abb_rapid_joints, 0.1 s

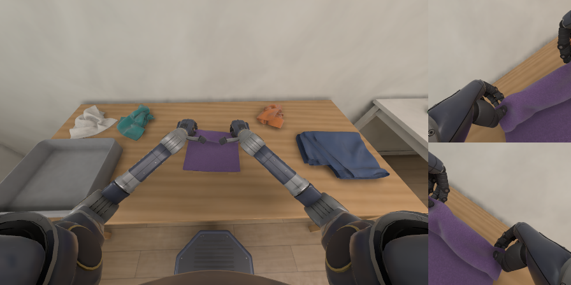R joints 40 38 -78 93 -1 -51 50, 603 -97 876, 39 10 -91, 92 6 40, 3, tips 16 40 122, 20 59 127, 5 57 126, -13 49 122, -27 50 110. L joints 42 41 -80 91 2 -49 51, 611 106 876, 39 -11 -91, -91 7 -40, 3, tips 22 -44 121, 26 -63 127, 5 -60 126, -13 -54 122, -27 -55 109. Torso joints 573. Base. Head 0 52. Camera 109 0 1427, 62 0 -79, 0 -100 0
T_ROB_R: MoveAbsJ [40.4,38.2,-77.7,92.6,-0.9,-50.7,49.6], vmax, fine, tool0;
T_ROB_R: g_MoveTo 3.0;
T_ROB_R: Set_thumb [16.4,39.9,122.4];
T_ROB_R: Set_index [20.4,59.0,126.8];
T_ROB_R: Set_middle [4.9,56.8,125.9];
T_ROB_R: Set_ring [-13.1,48.8,121.9];
T_ROB_R: Set_little [-27.3,49.8,109.7];
T_ROB_L: MoveAbsJ [42.1,41.3,-80.0,91.3,1.8,-48.5,50.8], vmax, fine, tool0;
T_ROB_L: g_MoveTo 2.6;
T_ROB_L: Set_thumb [21.6,-44.2,121.3];
T_ROB_L: Set_index [26.0,-63.4,126.5];
T_ROB_L: Set_middle [4.9,-60.2,125.8];
T_ROB_L: Set_ring [-12.6,-53.9,122.0];
T_ROB_L: Set_little [-27.3,-55.5,109.3];
Set_torso [572.7];
Set_base [0.0,0.0,0.0];
Set_head [-0.1,51.7];

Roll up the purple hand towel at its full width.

T_ROB_R: MoveAbsJ [44.1,33.8,-79.9,95.4,-6.1,-48.6,49.8], vmax, fine, tool0;
T_ROB_R: g_MoveTo 0.0;
T_ROB_R: Set_thumb [19.5,71.1,105.7];
T_ROB_R: Set_index [19.3,32.0,114.8];
T_ROB_R: Set_middle [5.0,43.6,119.7];
T_ROB_R: Set_ring [-12.8,48.7,121.5];
T_ROB_R: Set_little [-27.2,49.8,109.7];
T_ROB_L: MoveAbsJ [45.9,36.7,-82.2,94.2,-4.5,-46.5,51.1], vmax, fine, tool0;
T_ROB_L: g_MoveTo 0.0;
T_ROB_L: Set_thumb [20.3,-70.4,107.2];
T_ROB_L: Set_index [20.2,-38.6,116.4];
T_ROB_L: Set_middle [4.9,-47.2,119.7];
T_ROB_L: Set_ring [-12.6,-53.6,121.9];
T_ROB_L: Set_little [-27.3,-54.5,109.3];
Set_head [0.0,51.7];
